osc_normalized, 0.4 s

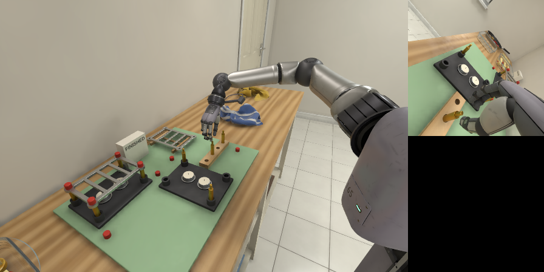R 466 -310 116, 0 1 -100, 31 95 1, 25, tips 13 20 104, 20 58 106, 5 58 105, -9 34 55. Base. Camera 329 312 497, 22 -83 -51, -97 -25 -2

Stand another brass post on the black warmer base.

[-0.006, -0.001, -0.086, 0.000, 0.000, 0.000, 0.38, 0.000, 0.000, 0.000, 0.000, 0.000, 0.000, 0.000, 0.000, 0.000, 0.000, 0.000, 0.000, 0.000, 0.000, 0.000]
